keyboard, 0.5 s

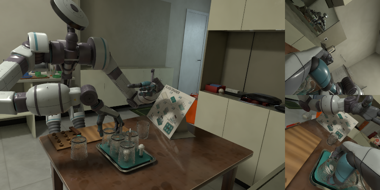R -147 471 1019, 3 100 0, 84 -3 54, 64, tips 21 16 153, 34 99 155, 8 100 154. L -19 237 1072, -84 0 -54, -54 -1 84, 102, tips 21 3 153, 34 -119 155, 9 -119 155. Base. Camera 572, 2 24 97, 100 -7 0

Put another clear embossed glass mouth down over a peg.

R> f1 z10 thumb -1 -32 4 index 1 18 1 middle 0 20 3
